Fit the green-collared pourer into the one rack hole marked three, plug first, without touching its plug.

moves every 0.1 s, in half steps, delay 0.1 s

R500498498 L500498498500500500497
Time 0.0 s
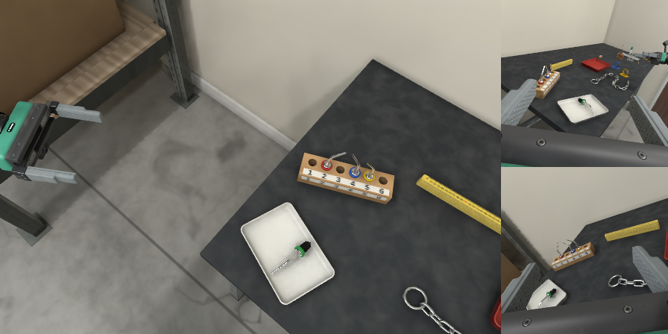C563 R587649222514507599593533484110e536712122 L437630324599507486486496401110e349681266

L508504494500498502500
L522512489500494506491
L543526482499490512500
L561540475497486518492
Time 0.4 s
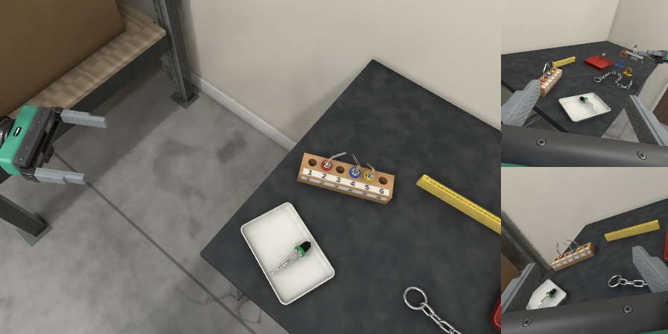C563 R587648222514507599593533484110e536712122 L442633322599512490491495401101e348681265

L573548469497482522500
L580552465497480524493e492490504
L582554465497478526500e501488512
L584556466497478526492e515490523
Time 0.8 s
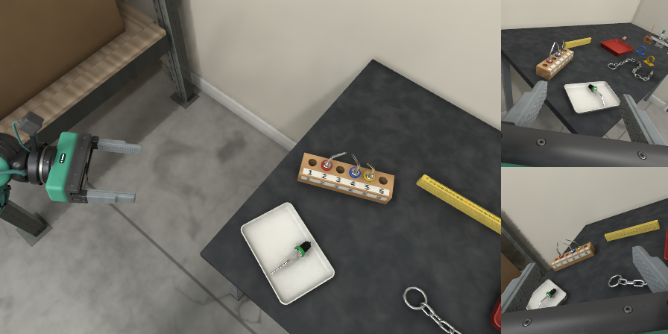C563 R587648222514507599593533484110e536712122 L459645315596529504506491401086e346680265

L584556466497478526500e531496529
L584556466497478526493e551506532
L582556463497478526500e571516533
L582554463497478526493e587526530
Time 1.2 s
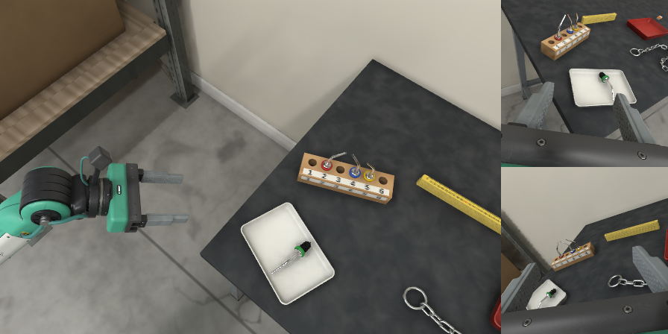C563 R588649222514507599593533484110e536712122 L478658308586547517524492403071e356681272

L582554465497478526500e601528526
L582554463497478526492e609528521
L580556463497480526500e613526515
L580554463497480526493
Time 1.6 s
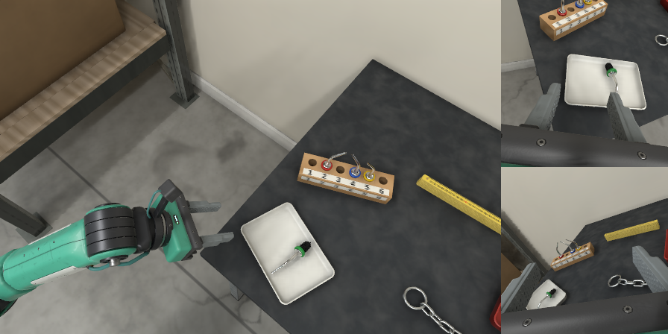C563 R588649222514507599593533484110e536712122 L496670301572563529540496409056e379687276

L580554463497478526500
L576552463497478526494
L574552463497480524500
L567546467497482522497e589476516
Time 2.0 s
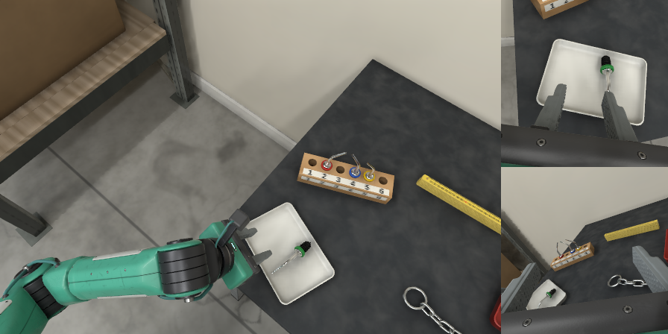C563 R588649222514507599593533484110e536712122 L511680294555575536553502415043e399689277

L553536472497484518500e567456533
L535522483497490512500e543458530
L518514491498494506500e525472517
L504502496500498502500
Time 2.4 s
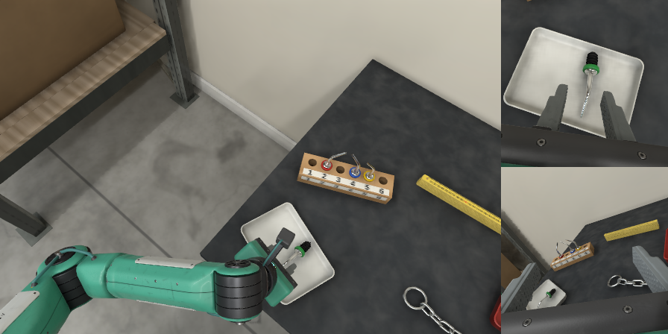C563 R588649222514507599593533484110e536712122 L522688289542582540561507421040e415681282

L498498498
hold
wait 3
L496496500
hold
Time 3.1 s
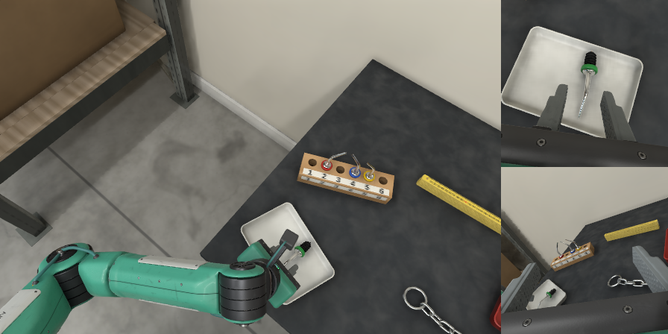C563 R588649222514507599593533484110e536712122 L522688289541582540561508421040e416681282

L496498500
hold
hold
L504510500500500500495e498490510
L508524504498500500487e493482516
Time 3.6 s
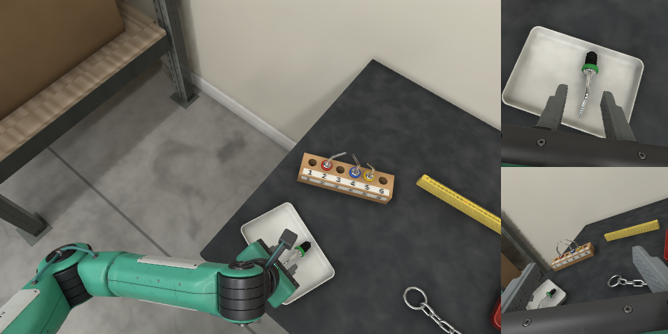C563 R588649222514507599593533484110e536712122 L522688289542582540561508421040e415680283

L514536509e496492506
L516542511498502498496
L516540507
L512532507
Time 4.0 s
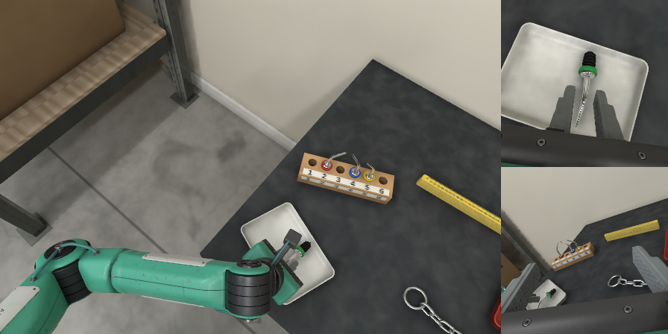C563 R588649222514507599593533484110e536712122 L526697291542582539561506421023e415680283

L508524506
L504518506
L502510502
hold
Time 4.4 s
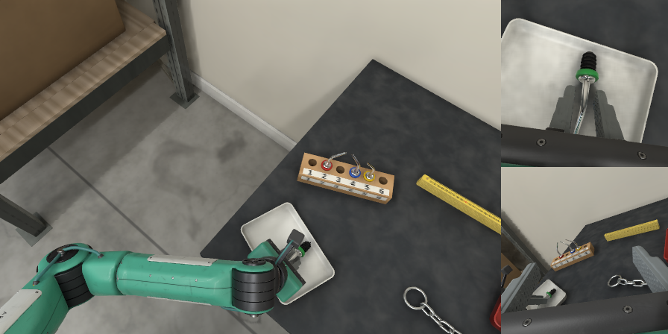C563 R588649222514507599593533484110e536712122 L528702293542582539561506421023e415681282

hold
L498498500500500500477
hold
hold
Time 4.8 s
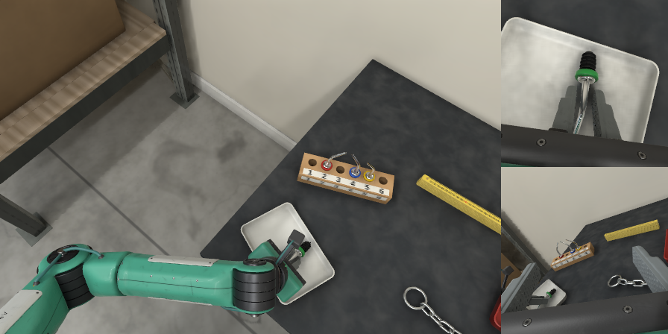C563 R588649222514507599593533484110e536712122 L528703293542582539561506421007e415681282

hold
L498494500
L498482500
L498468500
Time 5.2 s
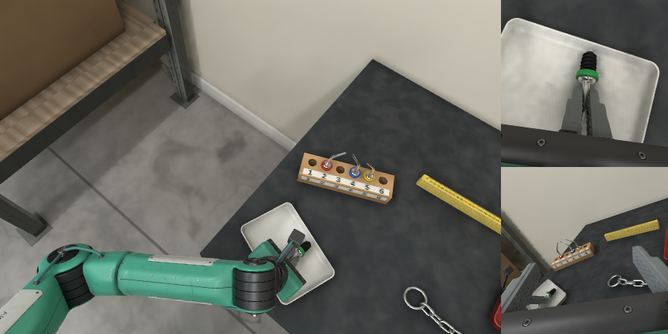C563 R588649222514507599593533484110e536712122 L528701293542582539561506421006e415681282

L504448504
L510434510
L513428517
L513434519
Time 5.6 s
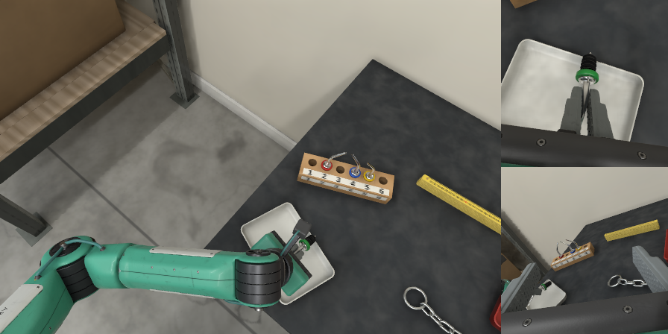C563 R588649222514507599593533484110e536712122 L529690294542582538561506421008e418677285

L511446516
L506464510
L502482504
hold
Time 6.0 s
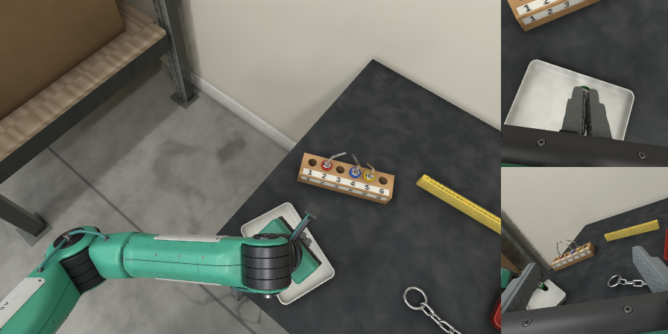C563 R588649222514507599593533484110e536712122 L532681298542582539561506421006e423671288

hold
L498508500496500502500
L500518502492500508500
L502524502489500512500
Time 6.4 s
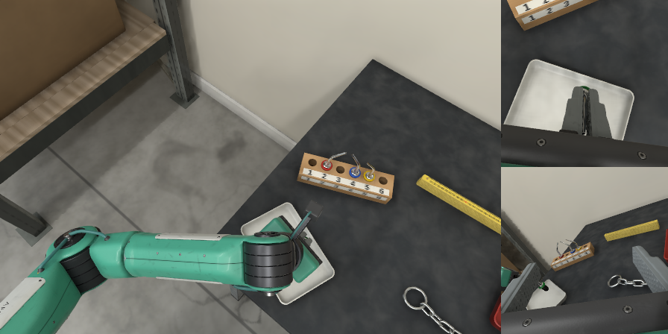C563 R588649222514507599593533484110e536712122 L532683298540584536561505421006e424671287

L504526502489500512500
L502522500494500508500
L498514500
L496506500
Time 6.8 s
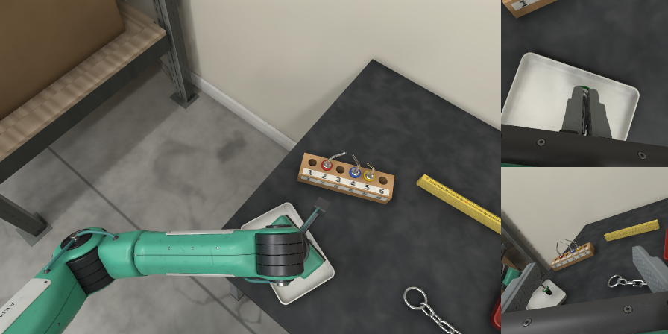C563 R588649222514507599593534484110e536712122 L533688298535588532560505420006e426671287

hold
hold
L498500500500500500509
L498502500500500498500
L498506498504500492500
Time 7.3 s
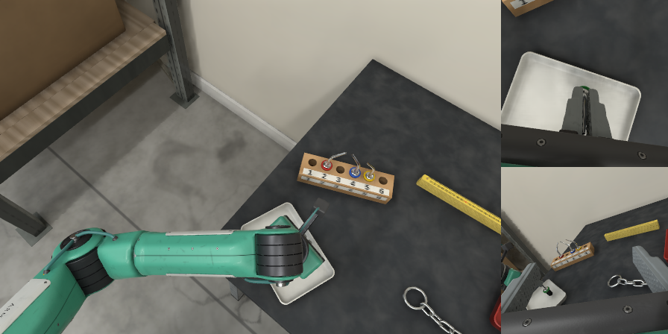C563 R588649222514507599593533484110e536712122 L533688298535588532560505420006e426671286

L498510500509500486500
L498516502513502483509
L498520502517502481500
L498524502517500479509
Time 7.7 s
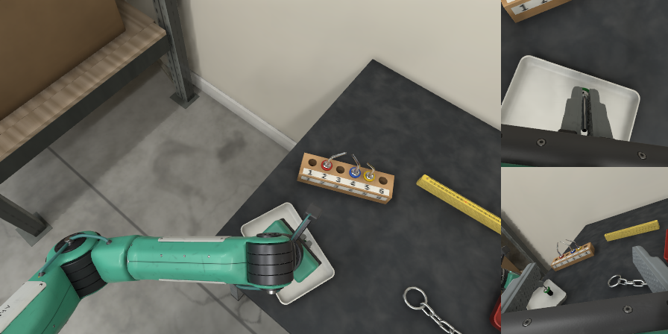C563 R588648222514507599593533484110e536712122 L533689298545581538560505420008e420675285

L500520502517500479509
L498516500513502485500
L498512498508502490500
L498508500
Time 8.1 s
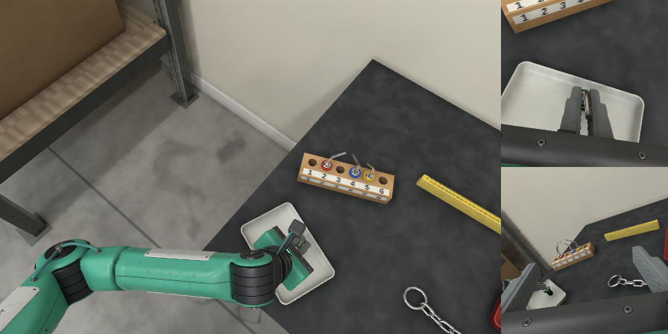C563 R588649222514507599593533484110e536712122 L534693298555569546560505420008e414680283

hold
hold
hold
L498502500500500500505
L498500500
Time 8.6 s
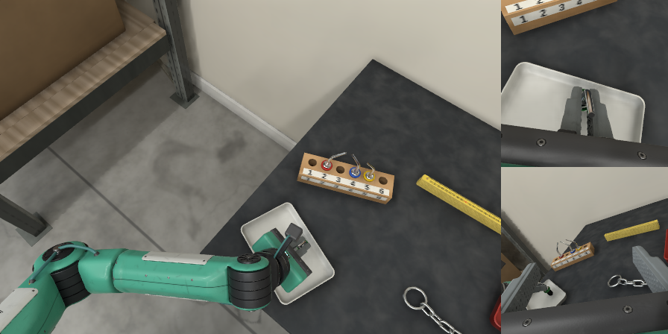C563 R588649222514507599593533484110e536712122 L534693298556568547560505420007e413681283

L496488502500500500505
L498474502500498500505
L502456504500496498500
L506446508502496498500
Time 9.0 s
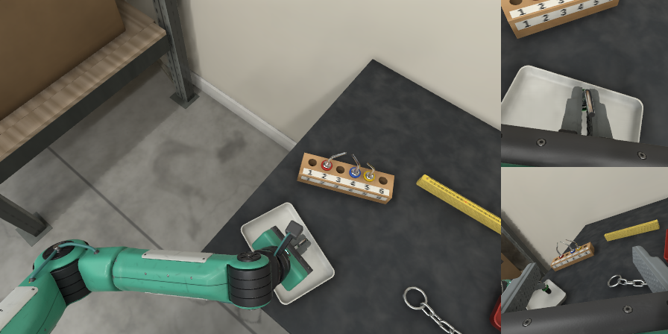C563 R588649222514507599593533484110e536712122 L534688299556568547561505421007e415679284

L509440514502492498500
L511444516504490496500e523458525
L509454514504492496500e517456527
L505470512502494498500
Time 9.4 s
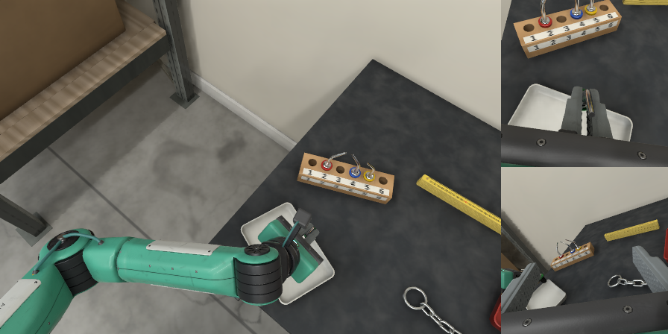C563 R588649222514507599593534484110e536712122 L536677303554566552566506425007e419671288

L502482504500498498500
hold
hold
hold
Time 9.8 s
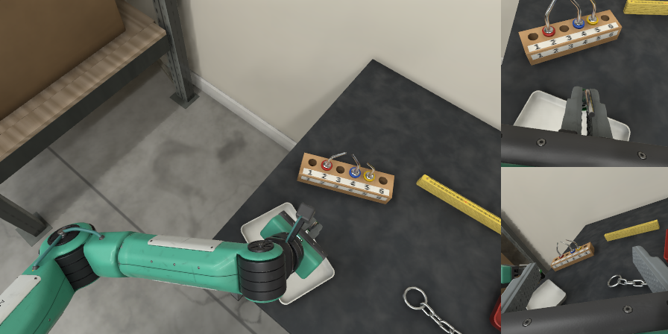C563 R588649222514507599593533484110e536712122 L537675303554565553566505425007e420670289

L506500510502494498500e506486506
L515502523504488496500e511470514
L525502535506482492500e523464513
L532504545508476490500e535448518
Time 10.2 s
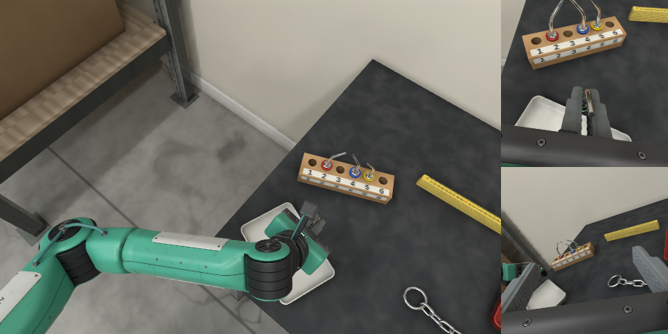C563 R588649222514507599593533484110e536712122 L539676307552563558571505430007e422667290

L538504554510472490500e547418524
L539502560512470491500e557404520
L541502562512468489500e568410507
L540504558511470488500e572434491
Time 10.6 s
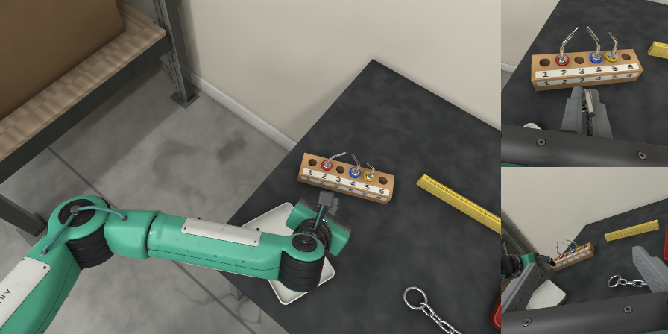C563 R588649222514507599593533484110e536712122 L550678321540552575587504450007e435647295

L534504555508474490500e565460481
L528506553506480492500e553474478
L518508543504490496500e541478484
L509508532e522478493
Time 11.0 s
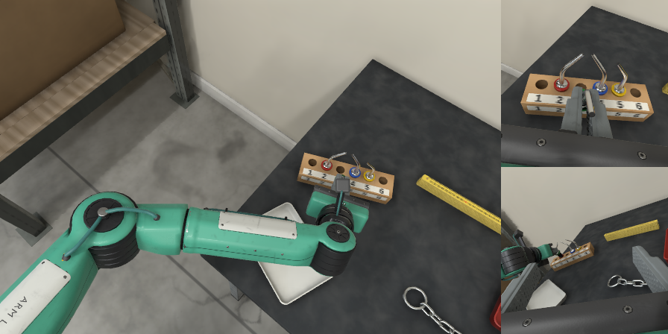C563 R588649222514507599593533484110e536712122 L556680333531546583593502464007e447639291

L501504516e512490497
Le506500498
hold
hold
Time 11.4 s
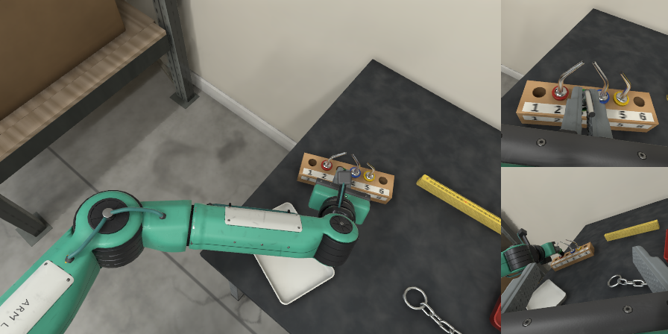C563 R588649222514507599593533484110e536712122 L557680335531546583593502464007e448637291

L502502502504496500500e516498491
L506508506506494500500e527494485
L508508510504496500500e527492485
L505504516e516492491
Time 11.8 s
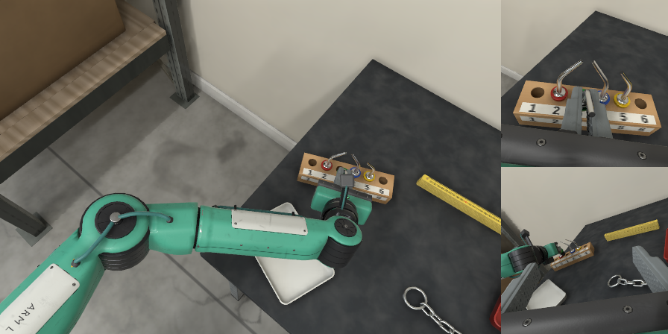C563 R588649222514507599593534484110e536712122 L558682337529544585594504466007e451636289

L501504520e516496493
L503508520e516496491
L503510516498500500500e514494491
L501512512494500502500e510494492
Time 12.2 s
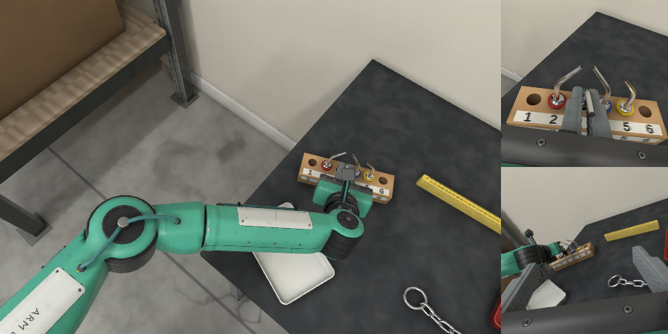C563 R588649222514507599593533484110e536712122 L560684341528544585594503467007e454634288

L499514512484500503500e516486493
L501512512476500505500e516480491
L501510512472500509500e519488487
L500512510472500509500
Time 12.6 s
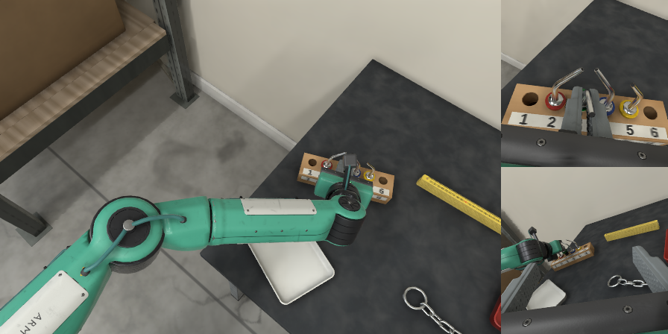C563 R588649222514507599593534484110e536712122 L560688344526559577594503466007e457631286

L498512506476500505500
L498514502484502503500
L498518500492502502500
L496518500
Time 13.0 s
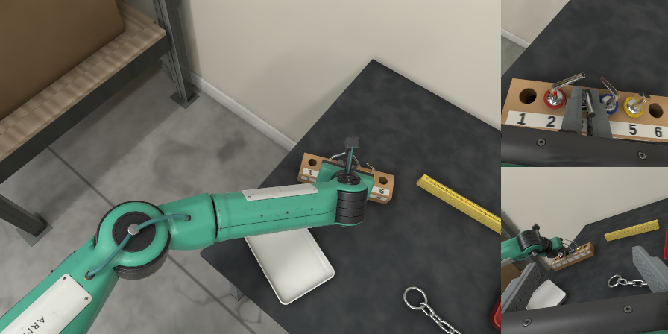C563 R588649222514507599593533484110e536712122 L561691345524569568594501466007e459633284

L496510500
hold
hold
L496502498
L496500498500498500510
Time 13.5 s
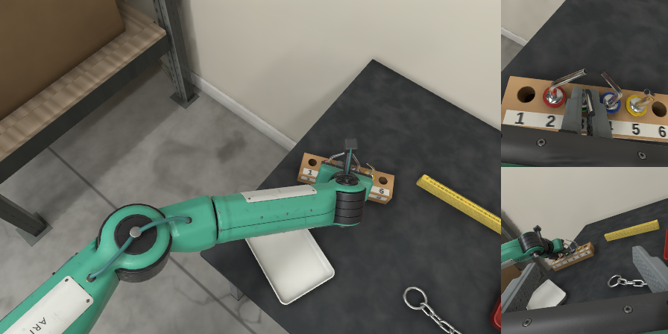C563 R588649222514507599593533484110e536712122 L561692345524569568594501465007e459633284

L496500500500498500508
hold
hold
L496496496
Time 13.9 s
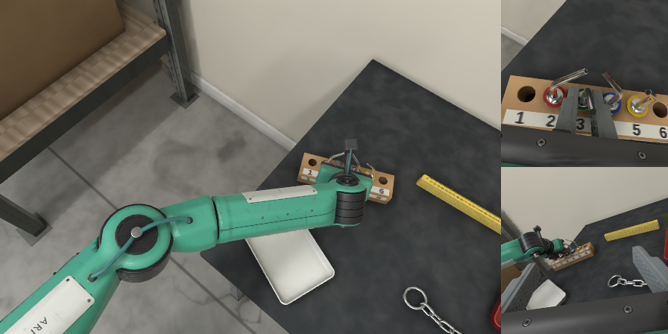C563 R588649222514507599593534484110e536712122 L561693345524569569594501466015e459633284

L495488488
L491476480
L485462467
L482452455498500500515
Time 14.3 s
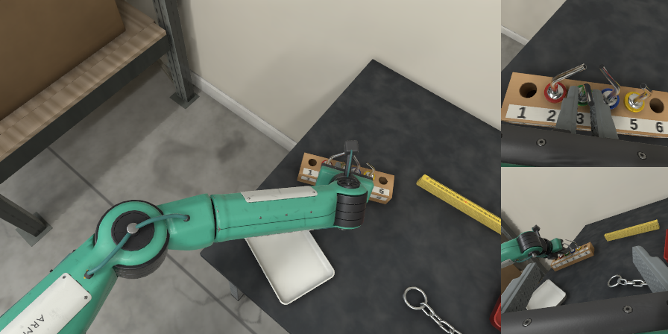C563 R588649222514507599593534484110e536712122 L560689342524569569594501466015e456630287

L478446447
L478442445500500500530
L480444447
L482450451500500500510
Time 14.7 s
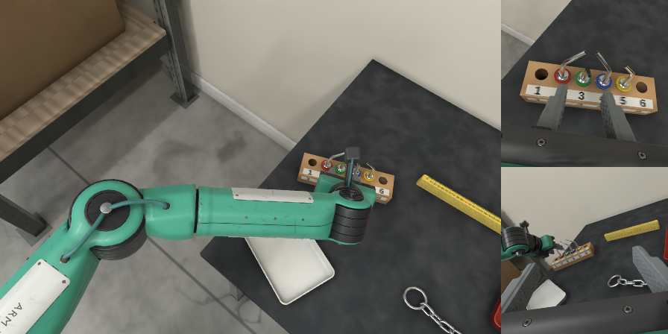C563 R588649222514507599593533484110e536712122 L556680332524569568594501466050e451624291

L486462463
L489474476
L495486488
L496494494
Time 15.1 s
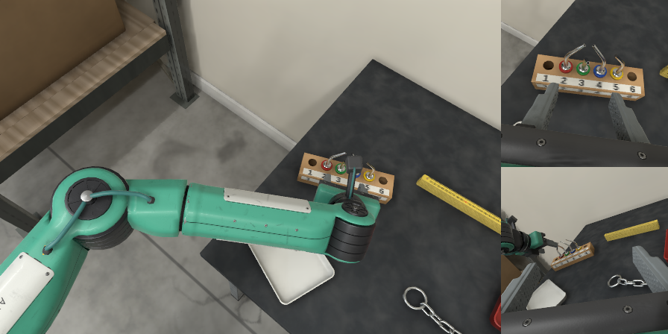C563 R588649222514507599593533484110e536712122 L553671324524569569594501466060e447619293

hold
hold
hold
L498498500
